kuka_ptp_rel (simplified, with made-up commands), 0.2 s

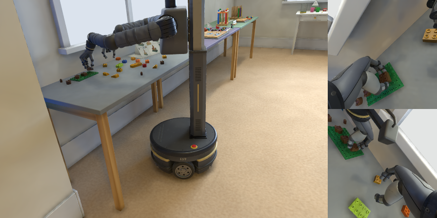R joints 77 53 -83 113 48 -73 65, 558 -203 842, 0 0 -100, 100 0 0, 46, tips 15 16 124, 23 77 125, 6 77 125, -10 41 66, -21 40 59. L joints 78 0 -81 53 53 -72 28, 665 -35 806, -11 25 -96, -90 38 20, 25, tips 15 -25 124, 25 -65 125, 7 -66 125, -10 -42 56, -22 -41 51. Torso joints 588. Base. Camera -41 1597 1266, 10 -89 -44, -99 -8 -6

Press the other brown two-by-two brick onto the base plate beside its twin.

R: PTP_REL {A1 -0.05, A2 0.20, A3 0.03, A4 0.12, A5 0.04, A6 0.10, A7 -0.02}
R: GRIP(46.1)
L: PTP_REL {A1 -0.25, A2 -0.87, A3 -0.06, A4 -1.47, A5 -0.20, A6 0.57, A7 -0.39}
L: GRIP(10.5)
L: SET_ring({ring_x 0.3, ring_y -1.2, ring_z -0.8})
